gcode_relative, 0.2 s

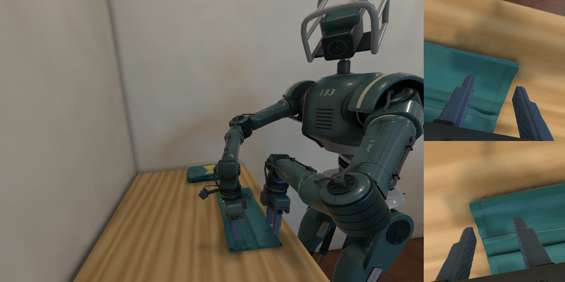R 440 100 61, -4 -2 -100, 0 -100 2, 46. L 314 101 62, 11 1 -99, 0 100 1, 46. Base. Camera 541 719 510, -8 -97 -23, -99 10 -7

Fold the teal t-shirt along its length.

T1 G91 G1 X0.6 Y0.6 Z-14.1
T2 G91 G1 X-0.2 Y-0.4 Z-14.1 A-0.1 B0.8 C0.0 S45.8
